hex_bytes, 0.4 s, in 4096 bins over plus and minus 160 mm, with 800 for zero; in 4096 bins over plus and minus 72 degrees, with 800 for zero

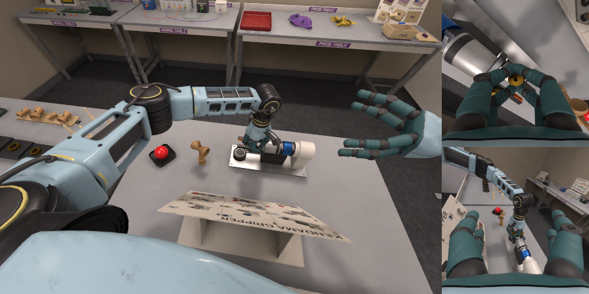R 282 257 248, -84 20 51, 47 -21 86, 112, tips 19 -66 131, 19 66 131, -19 66 131, -19 -66 131. L 128 524 382, 0 100 0, -84 0 -55, 0, tips 19 4 129, 19 -4 130, -19 -2 129, -19 6 130. Base. Camera 1480, 0 81 59, 100 0 0

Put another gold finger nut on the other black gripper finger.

8037FC8008008008000008008008008008008008008008008008008007F67FF7F78007FF812E6C80289A83080071E84580070F83F8008C7848800800800
